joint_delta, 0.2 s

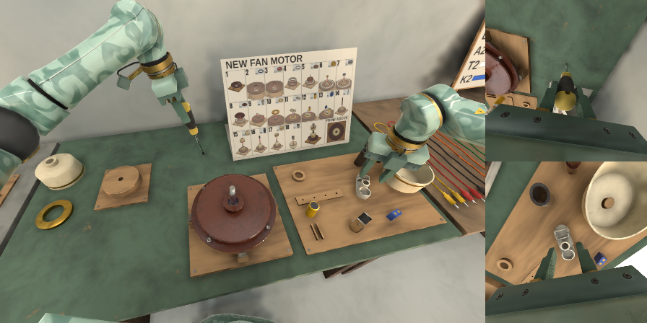R joints 93 55 -95 98 -124 97 31, 508 -311 64, 1 0 -100, -30 -95 0, 39. L joints 85 35 -61 78 122 -120 8, 591 208 164, 6 -20 -98, 95 30 0, 32. Torso joints 289. Base. Head 6 50. Camera 161 7 495, 64 6 -77, 10 -100 0

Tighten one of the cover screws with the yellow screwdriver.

R501498500499500501500500 L525477459480506458533496 B500500500 E500500
